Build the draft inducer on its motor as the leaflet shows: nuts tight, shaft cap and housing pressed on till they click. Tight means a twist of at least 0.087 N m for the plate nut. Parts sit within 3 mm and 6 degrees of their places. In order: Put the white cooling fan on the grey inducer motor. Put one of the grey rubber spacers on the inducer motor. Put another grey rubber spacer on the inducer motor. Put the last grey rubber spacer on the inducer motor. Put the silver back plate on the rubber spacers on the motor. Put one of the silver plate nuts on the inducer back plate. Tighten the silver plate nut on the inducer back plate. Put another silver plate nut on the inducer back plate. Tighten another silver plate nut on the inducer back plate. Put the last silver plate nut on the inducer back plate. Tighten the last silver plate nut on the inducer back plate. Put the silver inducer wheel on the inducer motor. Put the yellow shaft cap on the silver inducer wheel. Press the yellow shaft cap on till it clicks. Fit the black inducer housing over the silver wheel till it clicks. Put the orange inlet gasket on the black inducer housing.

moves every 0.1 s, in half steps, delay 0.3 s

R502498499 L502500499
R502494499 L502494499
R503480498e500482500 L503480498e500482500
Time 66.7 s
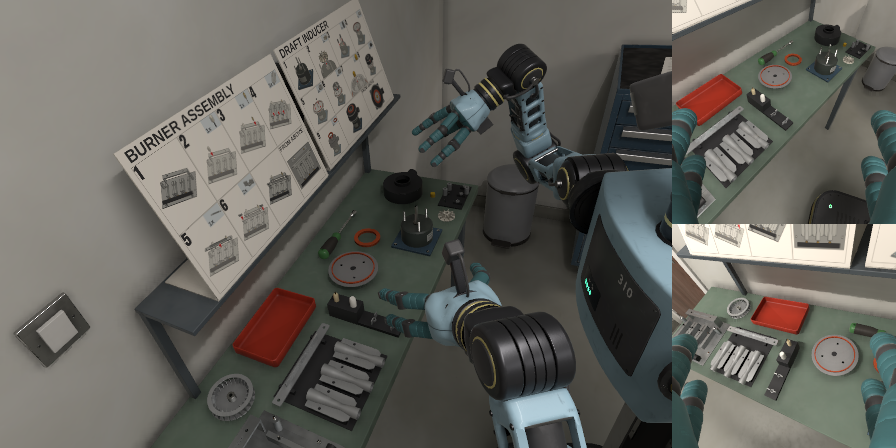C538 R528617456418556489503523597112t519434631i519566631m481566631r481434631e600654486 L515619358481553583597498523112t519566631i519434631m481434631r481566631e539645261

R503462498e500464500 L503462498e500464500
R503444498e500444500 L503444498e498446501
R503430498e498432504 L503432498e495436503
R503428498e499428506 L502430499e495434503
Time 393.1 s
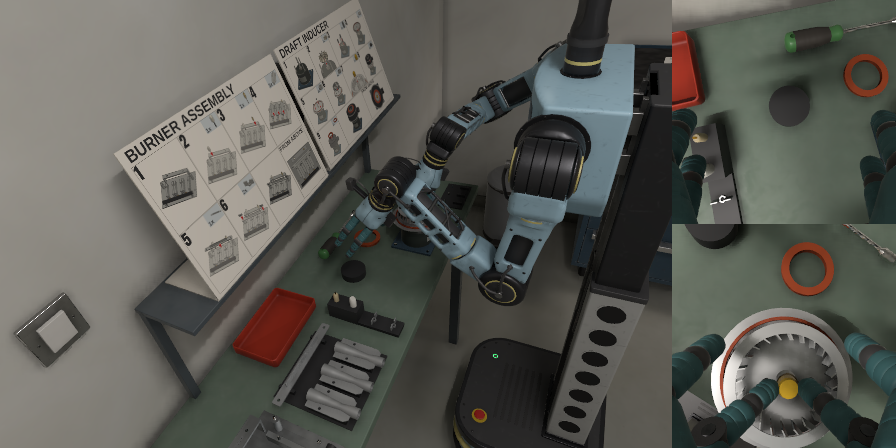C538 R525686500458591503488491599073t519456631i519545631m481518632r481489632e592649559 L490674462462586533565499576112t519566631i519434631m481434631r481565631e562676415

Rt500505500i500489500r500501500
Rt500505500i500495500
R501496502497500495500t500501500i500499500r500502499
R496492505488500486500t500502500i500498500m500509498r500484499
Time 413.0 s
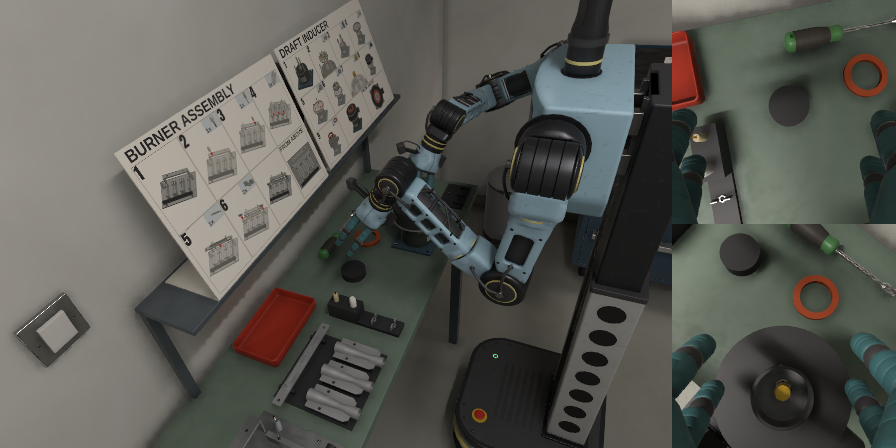C538 R519677501453588489478500598090t519446631i519553631m481554631r481447631e591644563 L490674462462586533565499576112t519566631i519434631m481434631r481565631e562676415

R416576520502478499500
R432578525501476502500e480504478
R452576529499474506500e495506489
R467572530497472507500
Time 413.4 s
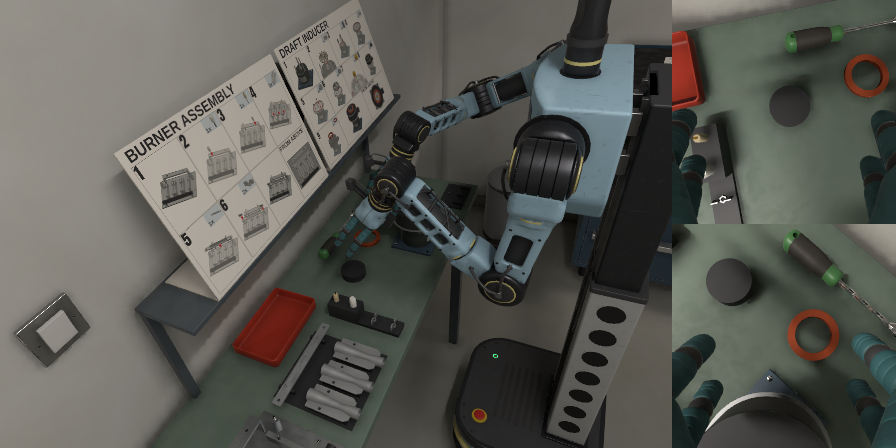C538 R500685501458590487471500596091t519446631i519553631m481554631r481446631e582644555 L490674461462586533565499576112t519566631i519434631m481434631r481565631e562676415

R483562529497472510500
R495552528497474510500
R500540522497480507500
R504528517497486507500
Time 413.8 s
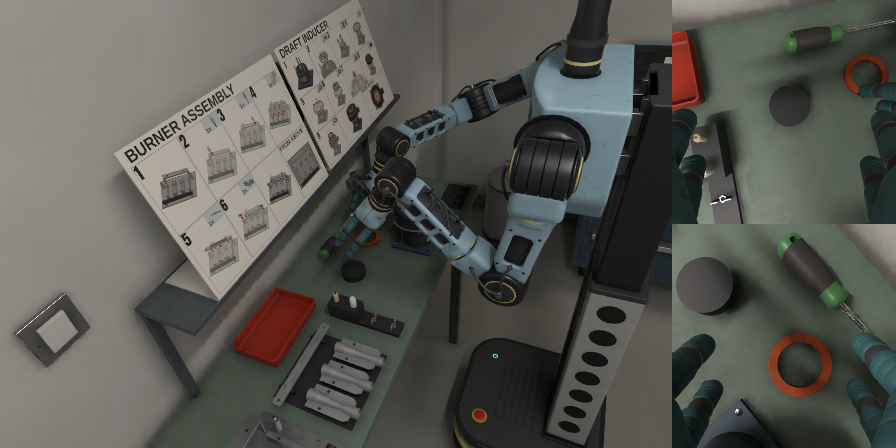C538 R492697505459589480458500591091t519446631i519553631m481554631r481446631e581645554 L490674461462586533565499576112t519566631i519434631m481434631r481565631e562676415

R504518509498492504500
R503510505500494503500
hold
R503502500
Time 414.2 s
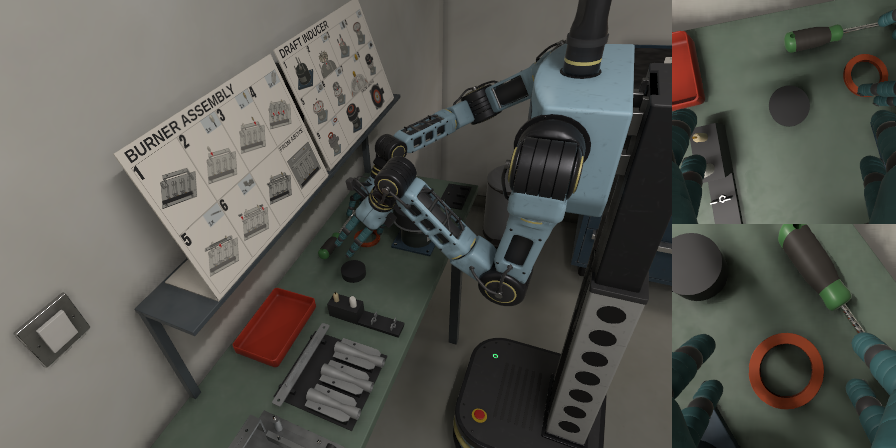C538 R492703508458587474448500585091t519446631i519553631m481554631r481446631e584647555 L490674461462586533565499576112t519566631i519434631m481434631r481565631e562676415

hold
hold
hold
R493516493
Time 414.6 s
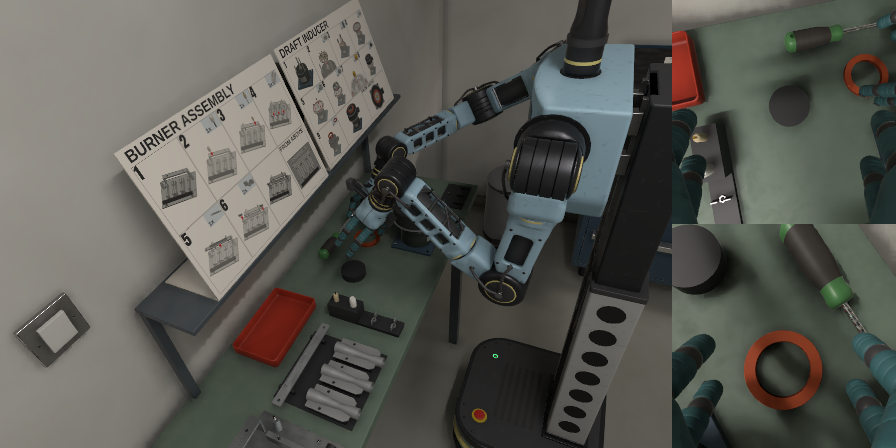C538 R492705508458587474446500584091t519446631i519553631m481554631r481446631e584647555 L490674461462586533565499576112t519566631i519434631m481434631r481565631e562676415

R486532488
R485546486
R488548489
R493542493
R498536497
